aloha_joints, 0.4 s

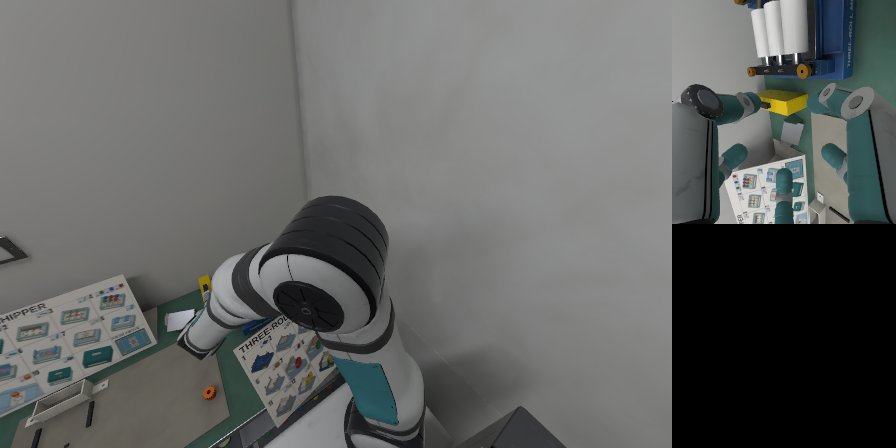R joints -39 10 133 -88 32 -2, 531 211 279, 72 -10 -69, -28 86 -42, 78, tips 0 -46 147, 44 -14 147, 28 38 147, -28 38 147, -44 -14 146. Torso joints 745. Base. Camera 13 140 905, 67 -44 -60, -55 -83 0
[-0.681, 0.175, 2.321, -1.532, 0.560, -0.028, 0.49, 0.000, -0.046, 0.147, 0.044, -0.014, 0.147, 0.028, 0.038, 0.147, -0.028, 0.038, 0.147, -0.044, -0.014, 0.146, 0.745, 0.000, 0.000, 0.000]

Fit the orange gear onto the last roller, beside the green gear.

[-0.885, 0.437, 2.146, -1.301, 0.823, -0.212, 0.49, 0.000, -0.046, 0.147, 0.044, -0.014, 0.147, 0.028, 0.038, 0.147, -0.028, 0.039, 0.147, -0.044, -0.014, 0.146, 0.745, 0.000, 0.000, 0.000]
